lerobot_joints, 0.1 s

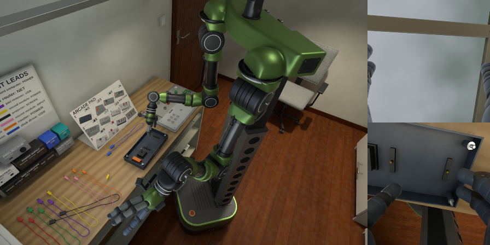R joints 12 -14 108 39 -85 102, 398 -220 118, 0 0 -100, -43 -90 0, 67, tips 0 -43 145, 12 42 147, -12 41 146. L joints 29 9 132 0 -98 0, 564 487 505, 87 48 -12, -11 -6 -99, 126, tips 0 75 145, 12 -74 147, -12 -74 147. Torso joints 765. Base. Camera 484 739 1184, -21 -66 -72, -97 24 7
{"right_j1.pos": 12.5, "right_j2.pos": -13.6, "right_j3.pos": 108.0, "right_j4.pos": 39.1, "right_j5.pos": -84.9, "right_j6.pos": 102.4, "right_grip.pos": 53, "right_thumb_x.pos": 0.0, "right_thumb_y.pos": -43.0, "right_thumb_z.pos": 145.3, "right_index_x.pos": 11.5, "right_index_y.pos": 41.7, "right_index_z.pos": 146.8, "right_middle_x.pos": -11.5, "right_middle_y.pos": 41.3, "right_middle_z.pos": 146.3, "left_j1.pos": 28.9, "left_j2.pos": 8.5, "left_j3.pos": 132.4, "left_j4.pos": 0.1, "left_j5.pos": -98.0, "left_j6.pos": -0.3, "left_grip.pos": 100, "left_thumb_x.pos": 0.0, "left_thumb_y.pos": 75.2, "left_thumb_z.pos": 145.4, "left_index_x.pos": 11.5, "left_index_y.pos": -74.1, "left_index_z.pos": 146.5, "left_middle_x.pos": -11.5, "left_middle_y.pos": -74.1, "left_middle_z.pos": 146.5, "t1.pos": 765.0, "forward.pos": 0.0, "left.pos": 0.0, "turn_left.pos": 0.0}

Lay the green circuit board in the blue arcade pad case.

{"right_j1.pos": 27.5, "right_j2.pos": -14.8, "right_j3.pos": 107.4, "right_j4.pos": 39.5, "right_j5.pos": -100.0, "right_j6.pos": 82.4, "right_grip.pos": 54, "right_thumb_x.pos": 0.0, "right_thumb_y.pos": -43.3, "right_thumb_z.pos": 145.2, "right_index_x.pos": 11.5, "right_index_y.pos": 42.3, "right_index_z.pos": 146.7, "right_middle_x.pos": -11.5, "right_middle_y.pos": 41.6, "right_middle_z.pos": 146.4, "left_j1.pos": 28.9, "left_j2.pos": 8.5, "left_j3.pos": 132.3, "left_j4.pos": 0.1, "left_j5.pos": -98.0, "left_j6.pos": -0.2, "left_grip.pos": 100, "left_thumb_x.pos": 0.0, "left_thumb_y.pos": 75.2, "left_thumb_z.pos": 145.4, "left_index_x.pos": 11.5, "left_index_y.pos": -74.1, "left_index_z.pos": 146.5, "left_middle_x.pos": -11.5, "left_middle_y.pos": -74.1, "left_middle_z.pos": 146.5, "t1.pos": 765.0, "forward.pos": 0.0, "left.pos": 0.1, "turn_left.pos": 0.0}
